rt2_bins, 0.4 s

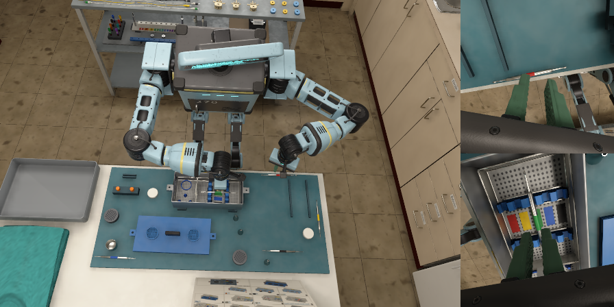R 448 21 111, 1 1 -100, 100 1 1, 12. L 379 271 139, 0 -1 -100, -41 -91 1, 21. Base. Camera 976 4 1358, -48 4 -88, -2 100 5

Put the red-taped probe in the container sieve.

0 138 64 141 128 128 128 226 122 133 115 128 128 71 207 128 128 128
